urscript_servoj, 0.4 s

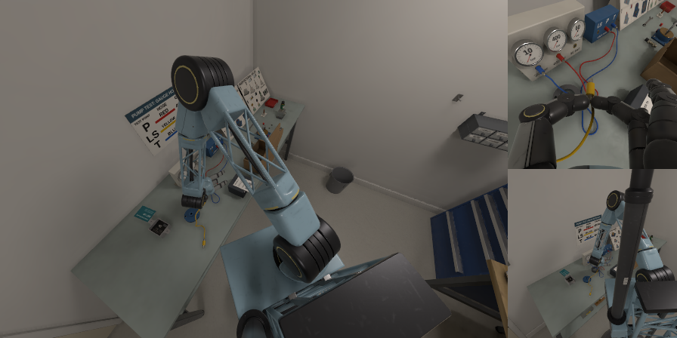R joints -16 50 25 132 58 -62 65, 603 227 156, 71 -21 -67, -17 -98 13, 1, tips 0 -17 158, 30 100 174, 0 7 160, -30 99 175. Torso joints 693. Base. Camera 9 176 986, 56 -23 -80, -38 -93 0
servoj([-0.2844, 0.8643, 0.4392, 2.3037, 1.0187, -1.0862, 1.1326])
rq_move(254)
set_thumb([0.000, -0.017, 0.158])
set_index([0.030, 0.100, 0.174])
set_middle([0.000, 0.007, 0.160])
set_ring([-0.030, 0.099, 0.175])
set_torso([0.693])
set_base([0.000, 0.000, 0.0000])

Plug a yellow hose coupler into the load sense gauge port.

servoj([-0.0787, 0.8724, 0.3490, 2.2516, 0.4667, -0.8816, 1.0429])
rq_move(255)
set_thumb([0.000, -0.005, 0.152])
set_index([0.030, 0.097, 0.175])
set_middle([0.000, -0.010, 0.149])
set_ring([-0.030, 0.098, 0.175])
set_base([0.000, 0.000, -0.0001])
